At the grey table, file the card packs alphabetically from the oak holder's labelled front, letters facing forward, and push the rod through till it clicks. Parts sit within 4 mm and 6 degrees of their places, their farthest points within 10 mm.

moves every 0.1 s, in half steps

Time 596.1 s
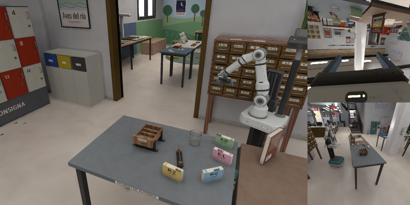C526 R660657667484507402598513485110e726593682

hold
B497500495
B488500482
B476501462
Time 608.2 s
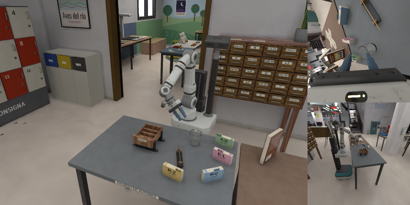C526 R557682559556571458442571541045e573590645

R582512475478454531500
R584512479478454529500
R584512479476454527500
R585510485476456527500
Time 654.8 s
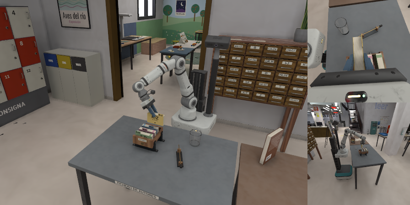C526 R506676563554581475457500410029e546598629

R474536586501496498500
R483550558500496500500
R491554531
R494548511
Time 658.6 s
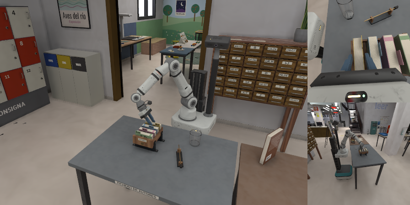C526 R502702576555580477460501408038e537603628

R508432496498498499506
R527420488496496499500
R548420477493496500500
R574436463493494500500
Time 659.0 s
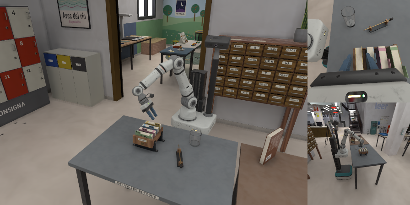C526 R507687573556580476462498407044e545598632

R590456456494494498500
R598476452492494497500
R601486451491494498500
R602492450490492497500
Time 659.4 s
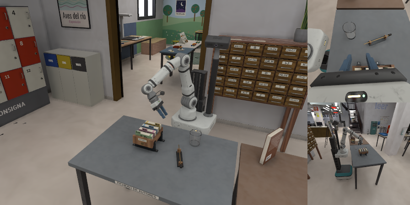C526 R527680564557578474466494406044e557594634

R602496450490492497500
R600500448490492497500
R602502450490492497500
R602504450490492497500
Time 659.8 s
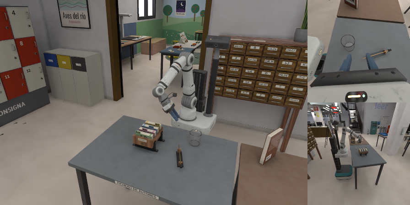C526 R548680554560575473472488405044e564593634

R602504450488494499500
R600504448488494499500
R602504450490492497500
R600504448490492497500
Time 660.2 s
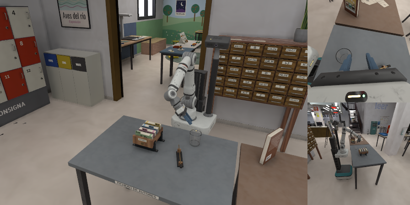C526 R569681543562572471477481404044e569592633

R600504448491494498500
R602504450491494498500
R603504448491494498500
R600502448491494498500
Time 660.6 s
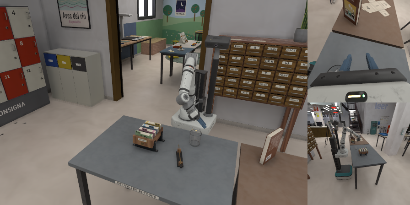C526 R591682533565570470481476405044e573593628

R600498448491494498500
R596494450491494498500
R590490456494496498500
R574488463496498499500
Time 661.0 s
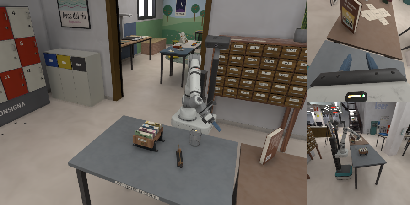C526 R611680524566568469485471405044e577594622

R559486470496498499500
R539488479
R525492487
R513496493
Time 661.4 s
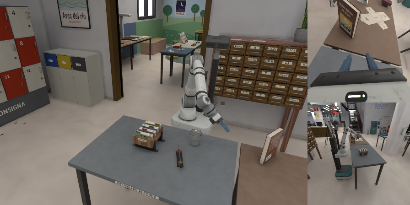C526 R620678519567567468486470406044e580595620

R508496496
R504498498
R501498498
R501498498
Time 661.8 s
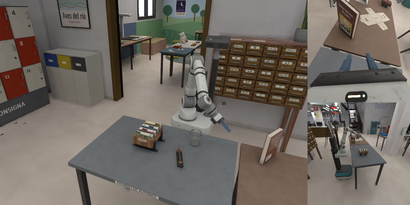C526 R621678518567567468486469406044e580595619

R503498500
R503500500
hold
hold
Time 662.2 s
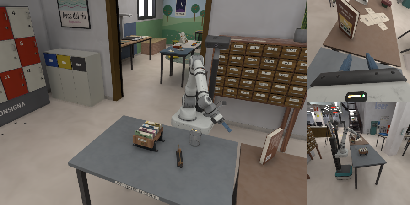C526 R622678518567567468486469406044e580595619

hold
hold
B495500493
B486500481
R500498503 B477501463
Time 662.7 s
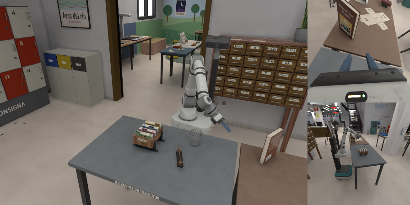C526 R621678519567567468485470406044e581595621

B468501446
R496500499 B459502430
B452503415
R500498503500502500500 B447502405
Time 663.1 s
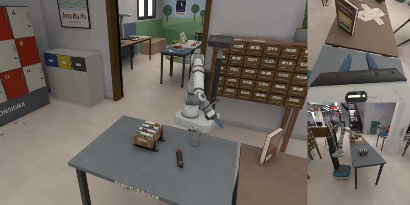C526 R612678529562567460474469408044e585595634

B445502396
R497500500 B444504386
B447504384
B450505384
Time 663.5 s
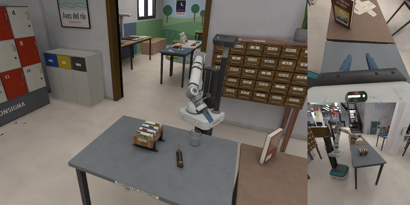C526 R597678545552567448455469416044e592595654

B454508393
B461506410
R500500500 B471504427
R493502500 B479506445
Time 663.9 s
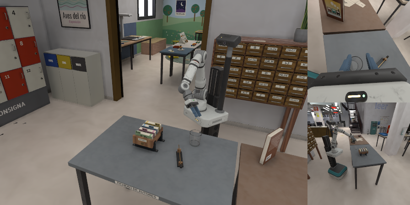C526 R580677562541567438439470427044e598595670

R509502495 B490506468
hold
R496500499
R504500498500498500500
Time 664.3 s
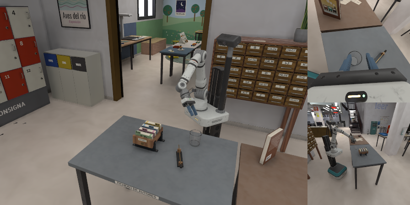C526 R576678565538567436436470430044e598595672

hold
hold
hold
hold
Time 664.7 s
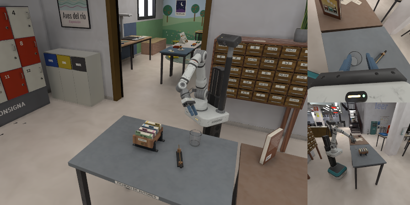C526 R576678565538567436436470429044e598595672

hold
B501500499
B504500495
B508500487
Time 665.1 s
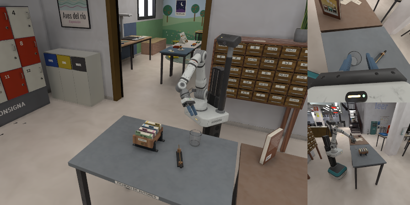C526 R575678565538567436436469429044e597595672

B514500476
R497500500 B520499462
B526498448
B532497434
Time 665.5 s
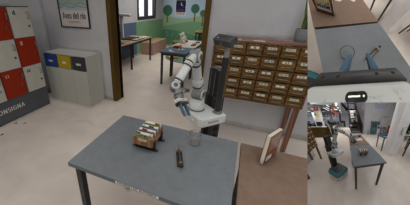C526 R559678564535567435433469433044e589595670

R497500500 B537496423
B541495414
B545493405
R499500502 B549491399
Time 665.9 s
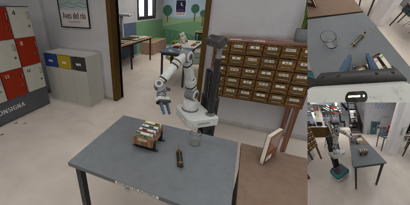C526 R521678570524567430423469444044e568595669

B552489396
B552489395
B555486399
B556484407
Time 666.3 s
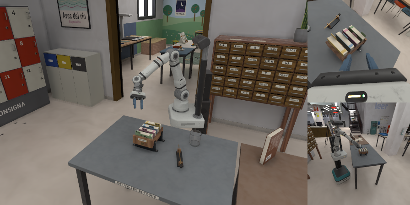C526 R467678593506567426411470466044e539595677

B552487413
B552483422
B554479437
R497500508 B550480433
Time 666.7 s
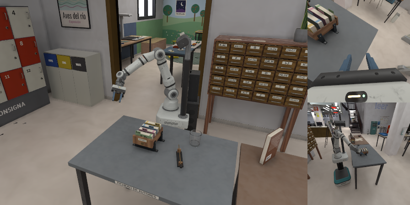C526 R423678624488567427405470488044e513595688

B547479432
B544476441
B538476441
B532474445
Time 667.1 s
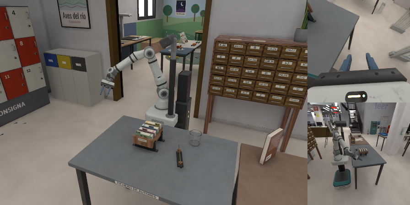C526 R393678652475567430405470505044e492595701

B530470460
B525470466
B521469473
R502500497 B516468484
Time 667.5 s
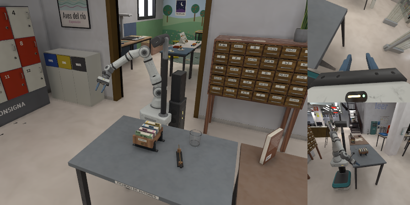C526 R379678673467567433406470515044e481595711

B511467493
R504498495
hold
R502498497
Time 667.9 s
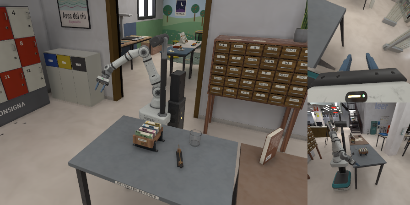C526 R378677673467567433406469515044e480595713

hold
hold
hold
hold
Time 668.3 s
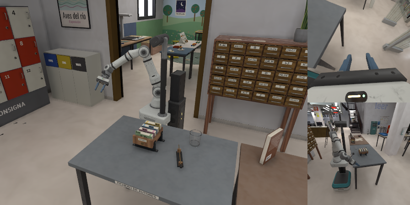C526 R378678673467567433406469516044e480595712

hold
B500500500
B501500501
B505500503
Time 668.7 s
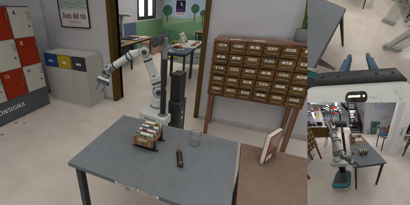C526 R379677674467567434406469516044e481595712

B509500508
B510500511
B511500515
B512500518
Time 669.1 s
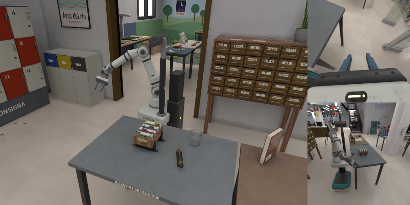C526 R375678675467567433406469515044e478595714

B514501520
B516501523
R500500500 B517501526
B519501528
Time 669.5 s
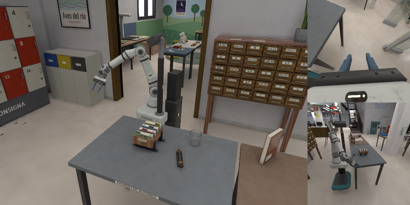C526 R371678673469567433406470513044e472595716

R501500498 B521502531
B523502533
B525503535
B527503536
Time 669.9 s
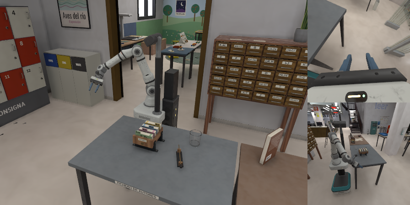C526 R365677670473567431405469507044e464595718

R498500499 B529504537
B531504537
B533505537
B534505536
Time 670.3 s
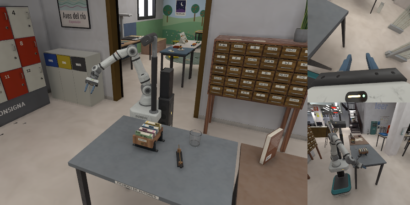C526 R357678663479567429405470499044e452595719

B536506535
B538506533
B540507532
B540506529
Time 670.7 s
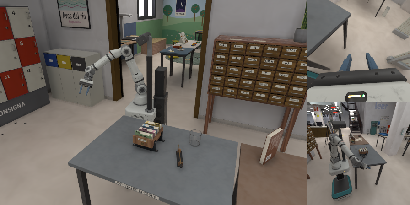C526 R349678653487567427405470489044e438595720

B541507528
B542507528
B545507530
B546508533
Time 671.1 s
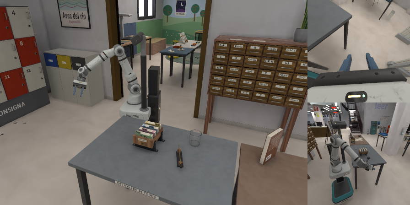C526 R339677645494567426407469480044e421595719

B548508536
B549509538
B551509538
B552509538
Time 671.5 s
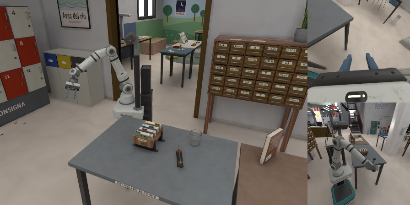C526 R330678634503567426410470469044e403595717

B553510540
B555510541
B556511542
B557511543
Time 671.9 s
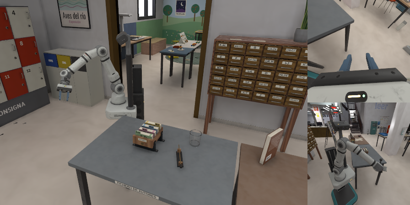C526 R320678621512567427414470458044e383595713

B558512545
B560513547
B561514548
B562514548
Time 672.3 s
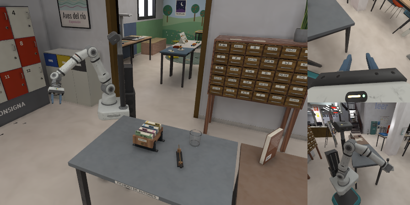C526 R313678605521567429421470447044e363595705

B563515548
B563515547
B564516548
B565516549
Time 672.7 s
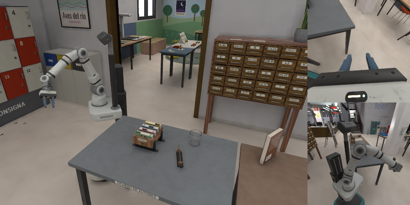C526 R307677589531567433429469437044e343595694

B566517547
B565517549
R501500498 B565517549
B565518549
